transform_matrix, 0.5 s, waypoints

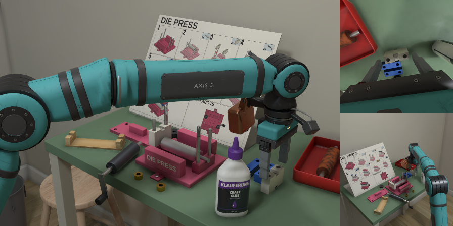R 601 -619 60, 0 0 -100, -97 26 0, 82. Camera -274 -767 578, 82 40 -41, 43 -90 -1
matrix: -0.260 -0.966 -0.001 0.601 -0.966 0.260 -0.002 -0.619 0.002 0.001 -1.000 0.060; gripper: 0.082

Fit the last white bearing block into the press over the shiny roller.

matrix: -0.260 -0.966 0.000 0.601 -0.966 0.260 -0.002 -0.620 0.002 -0.001 -1.000 0.032
